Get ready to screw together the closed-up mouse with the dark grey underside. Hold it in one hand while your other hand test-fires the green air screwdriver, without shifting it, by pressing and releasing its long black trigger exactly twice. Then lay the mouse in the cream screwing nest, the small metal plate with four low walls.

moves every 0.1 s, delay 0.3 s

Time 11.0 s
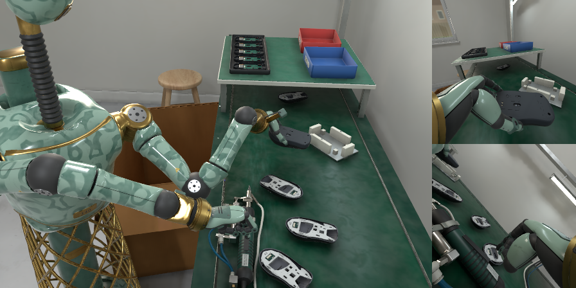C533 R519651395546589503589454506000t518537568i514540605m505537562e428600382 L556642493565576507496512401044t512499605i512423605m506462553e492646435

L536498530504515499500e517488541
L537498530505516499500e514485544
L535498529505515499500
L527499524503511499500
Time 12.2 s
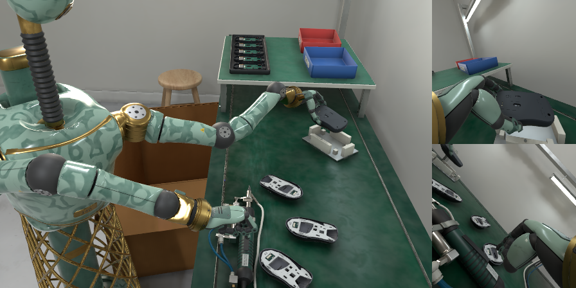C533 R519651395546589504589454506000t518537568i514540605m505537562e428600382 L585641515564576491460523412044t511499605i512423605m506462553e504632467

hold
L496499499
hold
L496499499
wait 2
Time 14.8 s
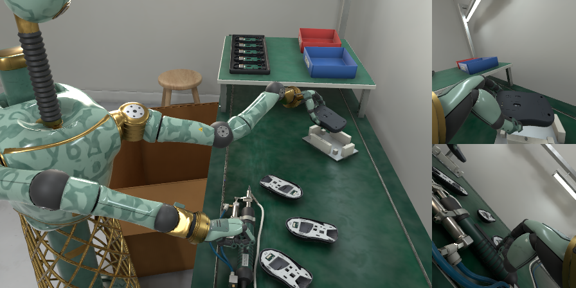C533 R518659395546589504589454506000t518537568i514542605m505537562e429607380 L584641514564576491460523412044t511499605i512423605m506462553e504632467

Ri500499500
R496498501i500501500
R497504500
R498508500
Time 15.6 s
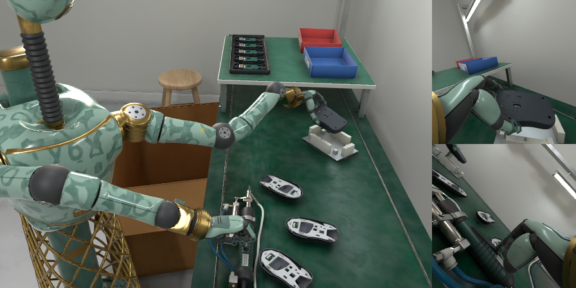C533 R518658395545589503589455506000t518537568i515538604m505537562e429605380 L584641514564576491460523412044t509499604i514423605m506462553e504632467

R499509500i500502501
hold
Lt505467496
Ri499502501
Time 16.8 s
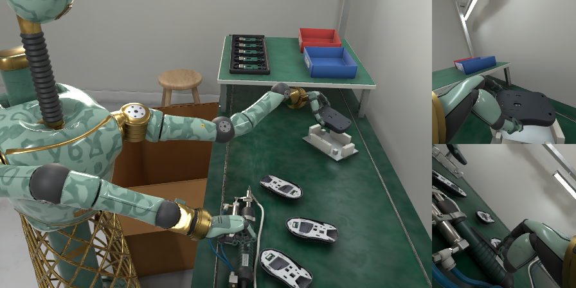C533 R518656395545589504589455506000t518537568i514541605m505537562e429603381 L589643515564576489459521411044t513499604i514423605m506462552e504628472

R488475500i500499500 L496517500496500500500
R486477500 L496517499
R484479500 L496516499
R486484500 L495512498
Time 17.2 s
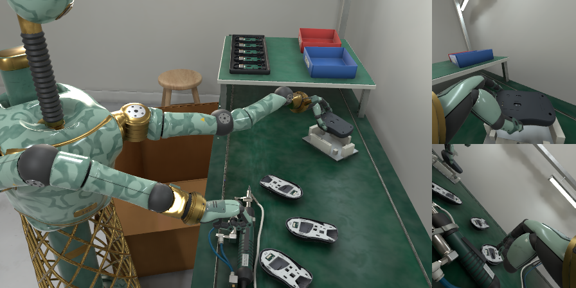C533 R514643395545589503589455506000t518537568i514540605m505537562e425593382 L591651516563576483459515410044t513499604i514423605m506462552e504627476

R489490501 L495506499
R493495500 L495502499
hold
hold
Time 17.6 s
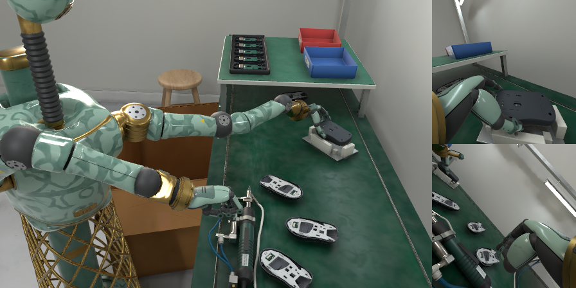C533 R509637395545589503589455506000t518537568i514540605m505537562e419585382 L591655516563576483459515410044t513499604i514423605m506462552e503629477

hold
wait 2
L494498499
L493498498
hold
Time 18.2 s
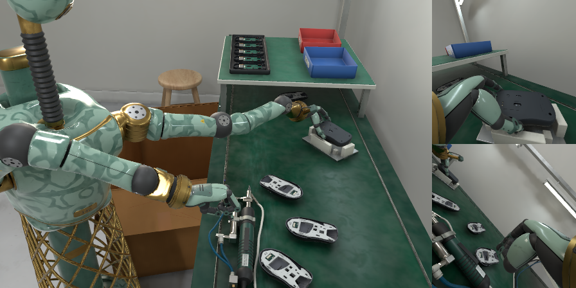C533 R509637395545589503589455506000t518537568i514540605m505537562e419585382 L591655516563576483459515410044t513499604i514423605m506462552e503629477

hold
Lt504467496i501532496
hold
hold
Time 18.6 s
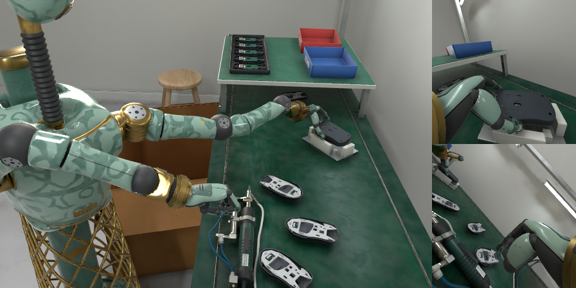C533 R509637395545589503589455506000t518537568i514540605m505537562e419585382 L590655516563576483459515410044t513499604i514423605m506462552e503631475

hold
hold
L495498498t501467496
hold
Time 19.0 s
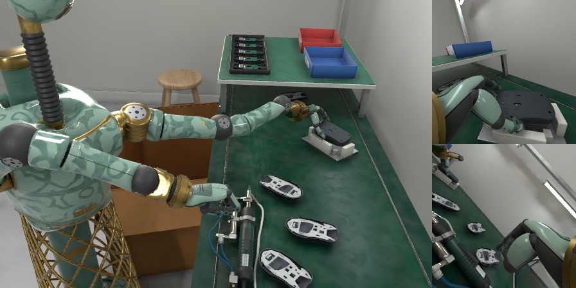C533 R509637395545589503589455506000t518537568i514540605m505537562e419585382 L590655516563576483459515410044t515499604i511423605m506462552e503631475

L495499499t500467496
R497500500
Lt499467496
Lt499483500i502516500
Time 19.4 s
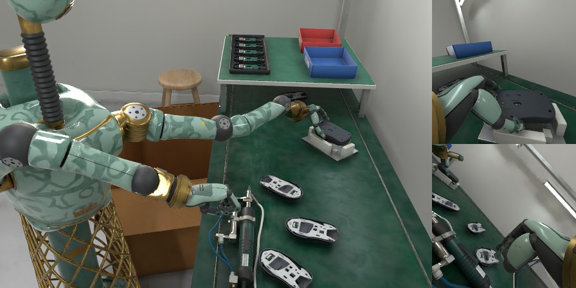C533 R509637395545589503589455506000t518537568i514540605m505537562e419585382 L590655516563576483459515410044t515499604i511423605m506462552e503631474

Lt501500500i500501500
Lt501502500i500499500
Lt500503500i499498500
Lt500503500i500497500
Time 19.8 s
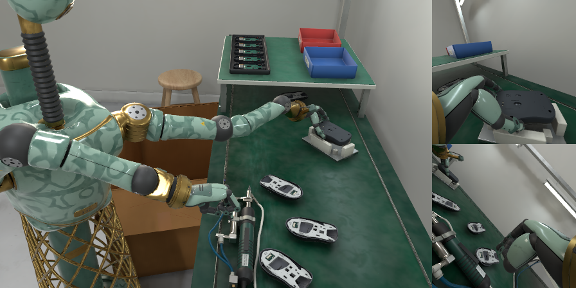C533 R509637395545589503589455506000t518537568i514540605m505537562e419585382 L590655516563576483459515410045t515500604i512422605m506462552e503631474

Lt499507500i500493500m500500502
Lt498508499i501491499m500500505
hold
Lm500500505
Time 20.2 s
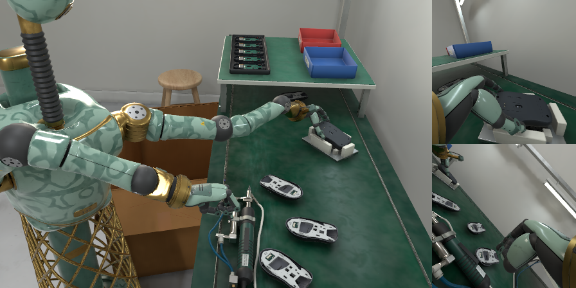C533 R509637395545589503589455506000t518537568i514540605m505537562e419585382 L590655516563576483459515410051t515504604i511418605m506462552e503631474

Li501500500m500500504
L496496499m500501504
L496491499m500501503
L495485498
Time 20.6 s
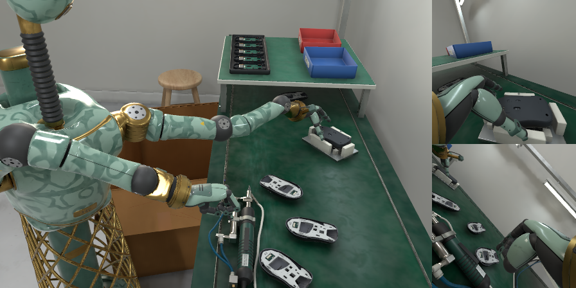C533 R509637395545589503589455506000t518537568i514540605m505537562e419585382 L590655516563576483459515410061t513510603i512412604m506462558e503631475

L493479498
L488474496
L481472494
L475473491500500500500
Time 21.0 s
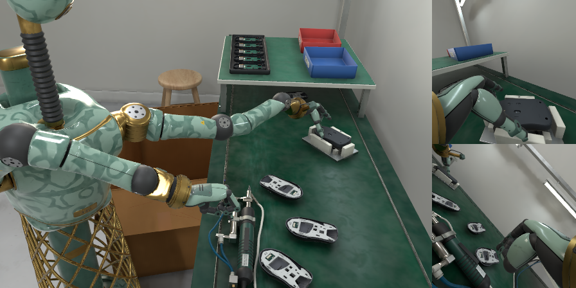C533 R509637395545589503589455506000t518537568i514540605m505537562e419585382 L589649515563576484459515410060t513511603i513413605m506463562e504629473

L471477489
L472482490e499505480
L476487491e499506487
L483492494
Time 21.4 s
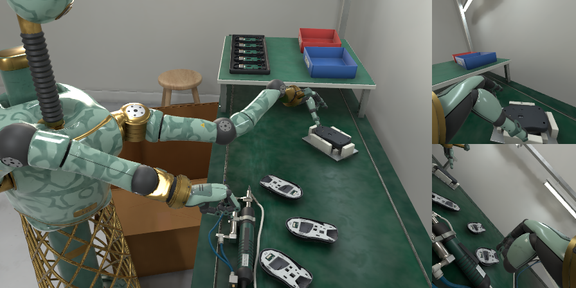C533 R509637395545589503589455506000t518537568i514540605m505537562e419585382 L581639512563576484459515410060t513511603i513413605m506463562e505629462

L491497498
hold
hold
hold
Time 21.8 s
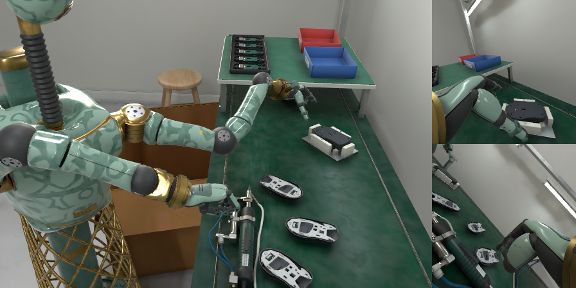C533 R509637395545589503589455506000t518537568i514540605m505537562e419585382 L573634509563576484459515410060t513511603i513413605m506463562e505630457

hold
L499499500
L500500501
L500500501
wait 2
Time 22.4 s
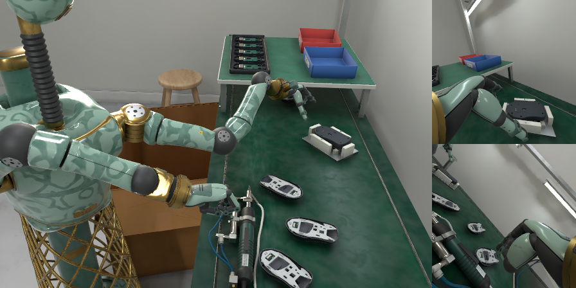C533 R509637395545589503589455506000t518537568i514540605m505537562e419585382 L573634509563576483459515410060t513511603i513413605m506463562e505630458

hold
hold
hold
hold
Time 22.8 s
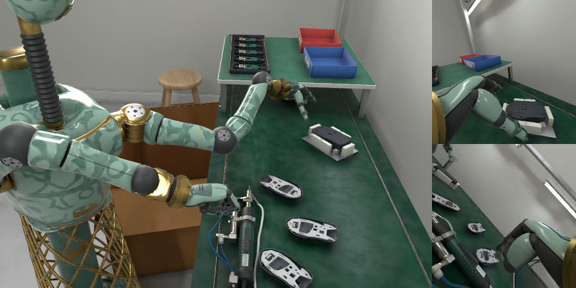C533 R509637395545589503589455506000t518537568i514540605m505537562e419585382 L573634509563576483459515410060t513511603i513413605m506463562e505630458

hold
hold
hold
hold
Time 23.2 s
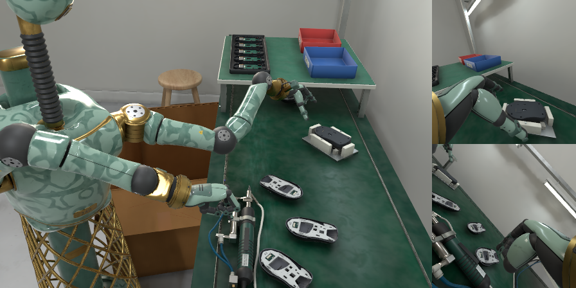C533 R509637395545589503589455506000t518537568i514540605m505537562e419585382 L573634509563576483459515410060t513511603i513413605m506463562e505630458

hold
hold
hold
hold
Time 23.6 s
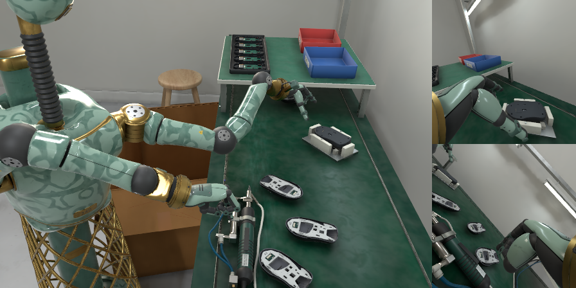C533 R509637395545589503589455506000t518537568i514540605m505537562e419585382 L573634509563576483459515410060t513511603i513413605m506463562e505630458

done
